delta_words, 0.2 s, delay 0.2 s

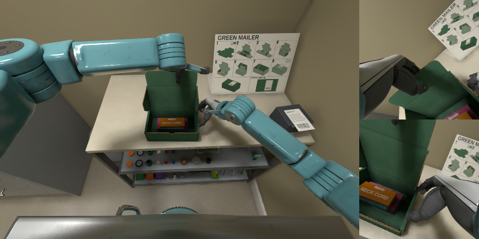R 89 523 390, -42 91 1, 7 3 100, 69, tips 15 5 124, 21 89 125, 4 89 125. L -4 365 456, 0 99 17, -1 17 -99, 24, tips 16 -27 125, 21 -65 126, 4 -67 126. Base. Head 0 54. Camera 622, 0 81 58, 100 0 0

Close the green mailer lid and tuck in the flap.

R left 1 down 20 tipaway 0 open 1t500500500i500500500m500500500 L down 28 away 1 tipaway 0 close 22t501481493i500513496m500506498 B500500500
